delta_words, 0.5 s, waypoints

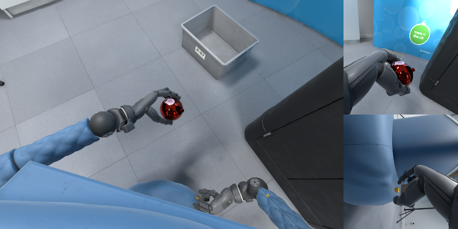R 107 753 -69, -73 63 26, -55 -31 -78, 23, tips 17 20 124, 26 74 125, 6 44 75, -13 40 67. L -1 532 219, 80 59 -10, -24 16 -96, 71, tips 16 -7 124, 28 -94 125, 6 -96 124, -16 -89 121. Head 15 69. Camera 969, 0 93 36, 100 0 0

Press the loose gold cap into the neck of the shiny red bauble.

R right 0 close 10t500507500i500492499m500501500r500500499 L right 0 close 15t504463493i498525500m500514499r500500500 E499500
